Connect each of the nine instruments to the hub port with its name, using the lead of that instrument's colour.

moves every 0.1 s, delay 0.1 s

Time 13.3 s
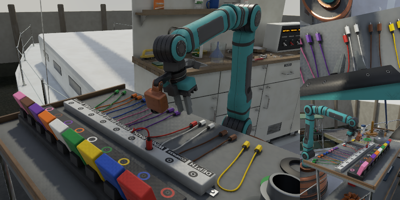C522 R534595448529595512569487429029

R509507516511497488500
R509509514508498491500
R507509511505499494500
R505506507
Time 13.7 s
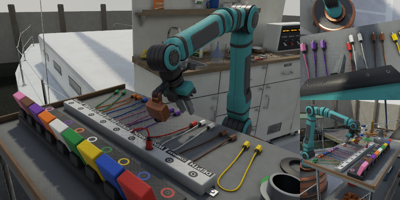C522 R536598453541588524570486430029

hold
hold
hold
R507510505500500501500
R514521509500499501500
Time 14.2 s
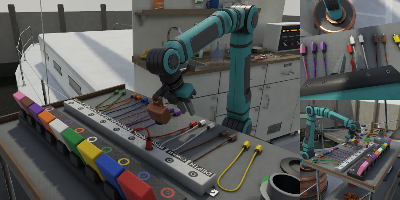C522 R537599454543587525570486430029

R517527512
R516526510
R511520507
R508513505
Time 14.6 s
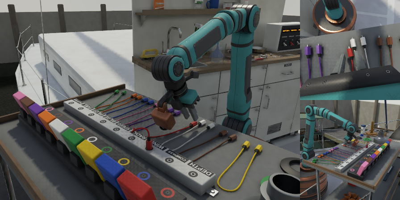C522 R541606457542587525571486430029

R504507504
R501503505
R497501506
R494500508
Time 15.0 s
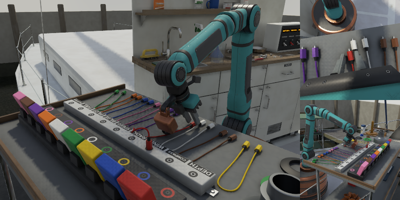C522 R543610458542587525571486431029

R493499508
R493499507
R495500504
R497501501
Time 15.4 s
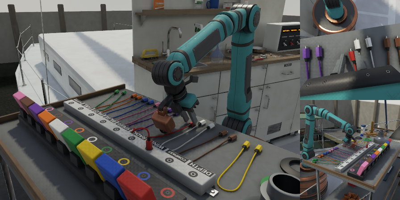C522 R541610461542587525571486430029

hold
hold
R500500500
R500500500500500501471
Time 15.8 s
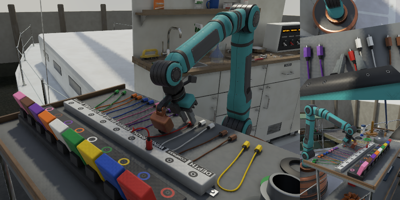C522 R540611461542587525571486431029

hold
hold
hold
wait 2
R500490500
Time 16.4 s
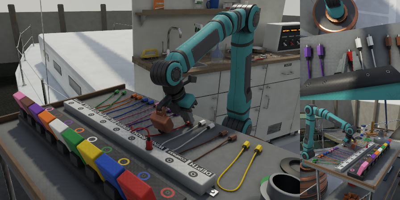C522 R539611461542587525571487431015

R497480499
R493469497500499501500
R488466497500498502500
R488479498501495506500
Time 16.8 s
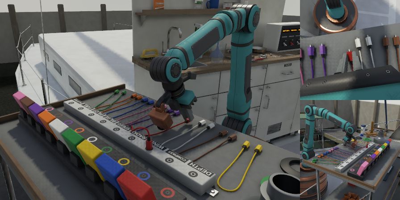C522 R538606460541588525571487431015

R490497501503492509500
R494512502503490511500
R497519502503490511500
R499520502
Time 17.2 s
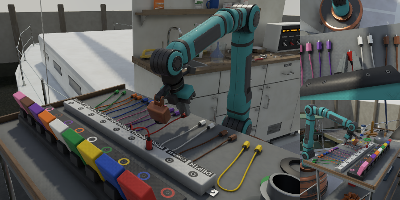C522 R535603460532590530576494436015

R500519501501496505519
R500513501
hold
hold
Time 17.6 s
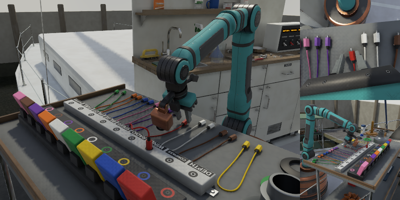C522 R534609460524591533580501441034

R501498500
R499490498
R496481494
R493468490
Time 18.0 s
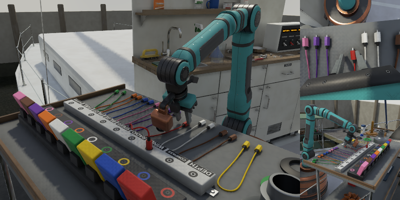C522 R534609460524591533580501441034

R491462487
R493468489
R496481494
hold
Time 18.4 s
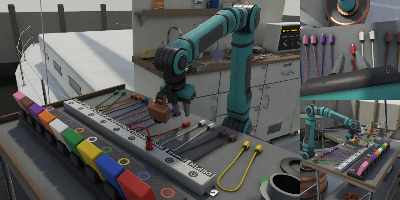C522 R531599456523591533580501441034

hold
hold
R503506499501503498494
R505513498503506497500
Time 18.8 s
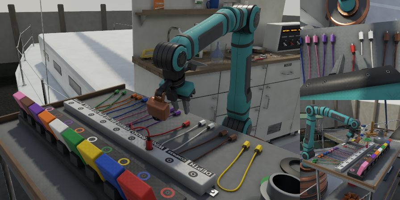C522 R531597456524591533580501441034

R507522499504509496500
R509526503504509496500
R511527507503507497500
R511524509
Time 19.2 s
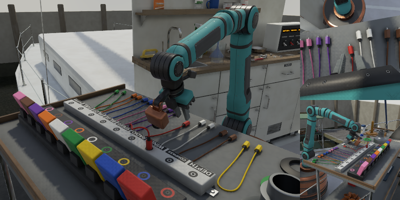C522 R533605455530589534575500434028

R509519508
R506513506
R504507503
R502503502
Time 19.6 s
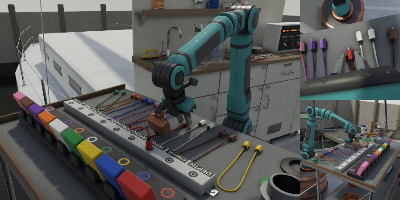C522 R535611458532588535573500432028

hold
hold
R501499501500500500472
hold
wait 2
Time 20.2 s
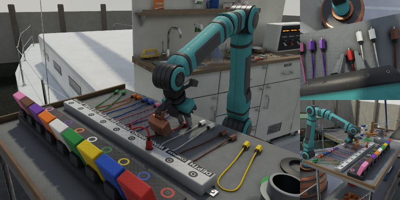C522 R536612458532588535573500432028

hold
hold
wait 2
R501488498499500501500
R501477495498500502500
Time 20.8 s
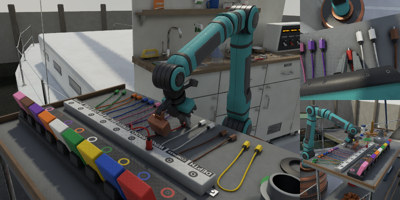C522 R536612458532588535573500432017

R501466489494500505500
R501461482490500509500
R501461473486501513500
R501463466484501516500
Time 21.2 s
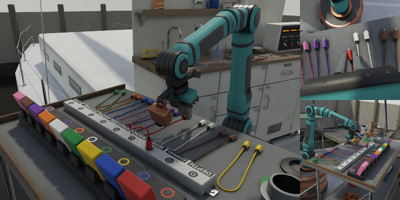C522 R536602454527592528573500432017

R501467461482501517500
R501470458482501517500
R500473455481501518500
R500476454481501518500
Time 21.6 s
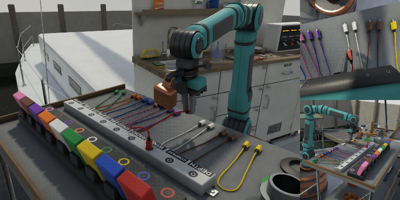C522 R536591441509599510573500431017

R499478452481501518500
R498480451481501518500
R498482451481501518500
R497484450481501518500
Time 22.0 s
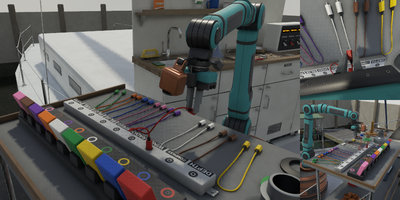C522 R535585426489599490572501430017

R497485450481500518500
R496486449481500518500
R494488449481500518500
R493489449481501518500
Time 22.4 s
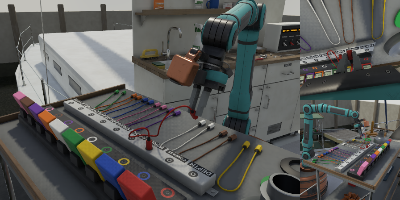C522 R534580409470591470571500430017

R491491450482501518500
R489491450482501519500
R486493450482501519500
R484496448481500519500
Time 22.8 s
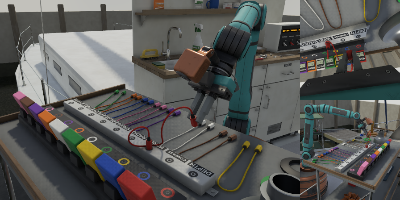C522 R530577393453575454570501429017

R479502445482500517500
R474509442484500516500
R470521445488500512500
R469532451492500509500
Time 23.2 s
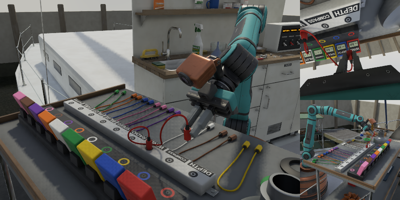C522 R523578375440555442569500428017

R472538462
R477539473
R484535483
R489529490
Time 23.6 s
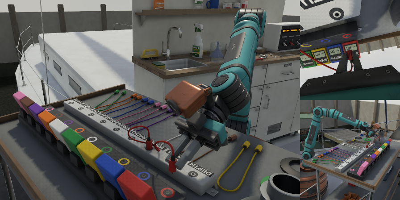C522 R515590362437549440569500428017

R494518495
hold
hold
hold
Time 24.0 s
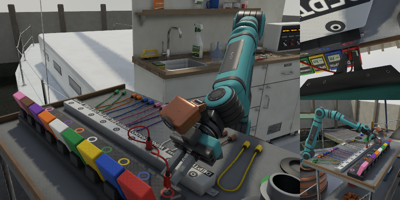C522 R512596360437549440569500428017

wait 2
R500503501499500500500
R501507500
R501510500
R500511500
R500511501
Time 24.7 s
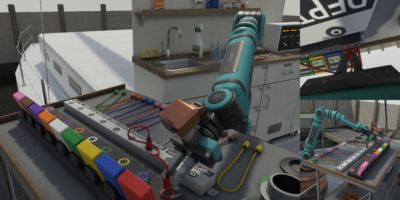C522 R512598360437548439569500428017

R499512500
R499513500
R499514500
R498514499
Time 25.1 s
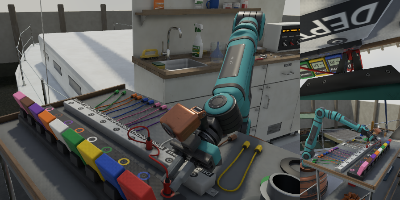C522 R513601360437547439569500428017

R498510500
R499505500
R500499501
R500498501
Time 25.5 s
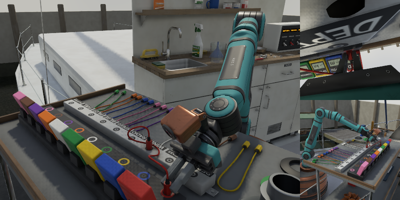C522 R513601360436546438570500428017

R500498501501500499500
hold
hold
hold
R500498501500500500512
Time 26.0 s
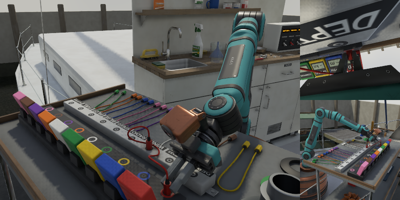C522 R513601360437548439570500428017

hold
hold
hold
R502497502
R507492507
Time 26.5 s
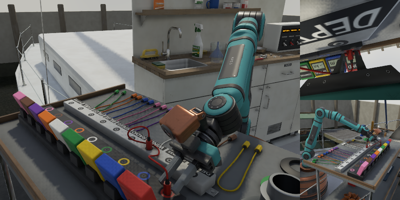C522 R512601360437548439569500428029

R513484514
R521474522
R528466528
R534461532
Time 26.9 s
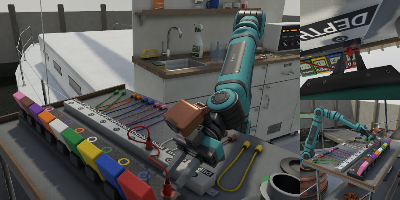C522 R516598363437548439570500428029

R535459536
R528465544502500498500
R518475553505500495500
R507487558510500490500
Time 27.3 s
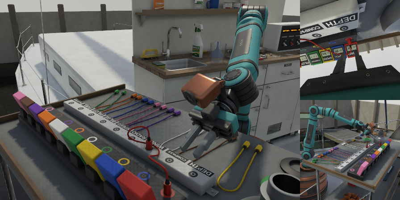C522 R526586375437548439569500428029

R498497561514500486500
R494502561516500483500
R493504561517499482500
R493504561517499481500
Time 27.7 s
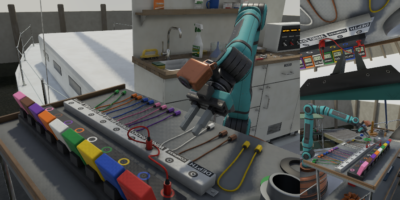C522 R527583394444563447569500428029

R492505561517499482500
R492506561517500482500
R492506561518500482500
R491507561518500482500
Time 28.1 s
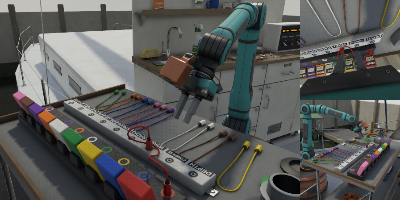C522 R524585413459582460570500428029

R491507561518500482500
R490507562518500482500
R490507562518501482500
R490507562518501482500
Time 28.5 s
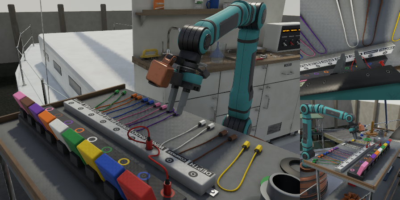C522 R521587433477594477570499429029

R490508562518501482500
R489508562518500482500
R489509562518500482500
R490509562518500482500
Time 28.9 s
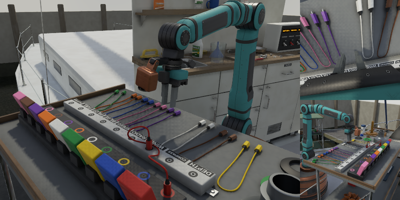C522 R517590452497600495570499428029

R490510561519500483500
R490511560519500483500
R490512559518500483500
R492511554516501485500
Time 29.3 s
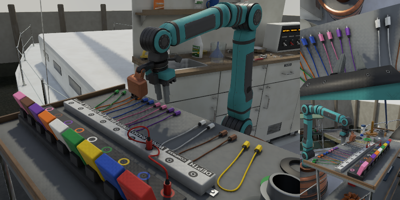C522 R514594472516598515570499428029

R493511548514501487500
R495512537511500490500
R497512528508500494500
R498509517505500497500
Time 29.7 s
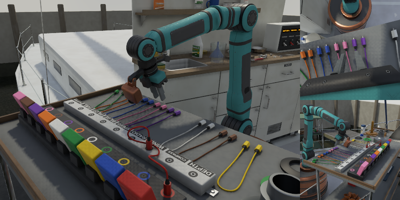C522 R512598487532590529569498428029

R500504509
hold
hold
hold
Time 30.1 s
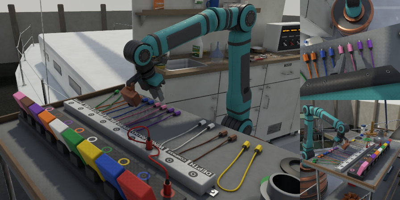C522 R511600492534588532569500428029

R506511505
R511522510
R514529512
R513527511
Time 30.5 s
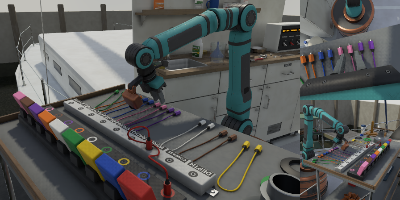C522 R513604493534588533569500428029

R510520508
R507513506
R504507504
R503503502
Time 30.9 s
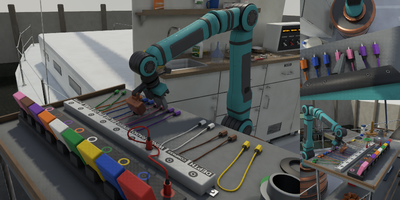C522 R515611496534588533569500428029

hold
hold
R501499501500500500471
hold
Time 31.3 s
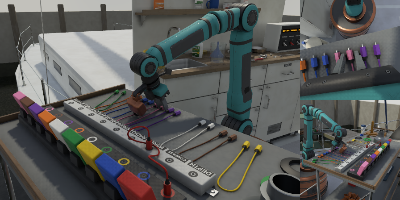C522 R516612496534588533569500428027

hold
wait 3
R499488500500500501500
R495478500499500502500
R488468498495500506500
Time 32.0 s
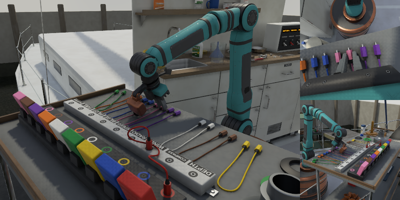C522 R516612496534588533569500428017

R480466497491500510500
R472468496487499514500
R467471496484499516500
R462475495483500518500
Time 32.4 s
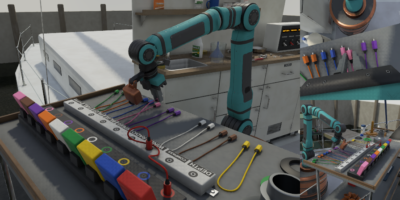C522 R510602496526593525569500428017

R460477494483500518500
R458481493483500519500
R457483493483500519500
R456485493482500519500
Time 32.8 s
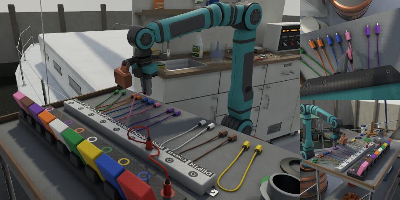C522 R497594494508599507570500428017

R456486493482500519500
R455487493482500519500
R455488493482500519500
R455490493482500519500
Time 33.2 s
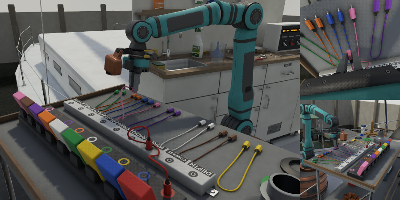C522 R482590491487598488570500428017

R455491492482500519500
R455492492482500519500
R454493491482500519500
R454494491482500518500
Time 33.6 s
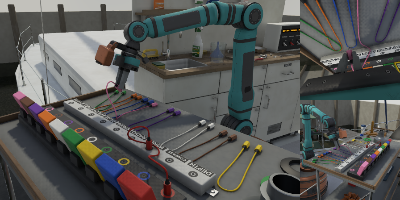C522 R468587488468590469570500428017

R455495490482500518500
R455496489482500518500
R455498488483500519500
R455501487483501519500
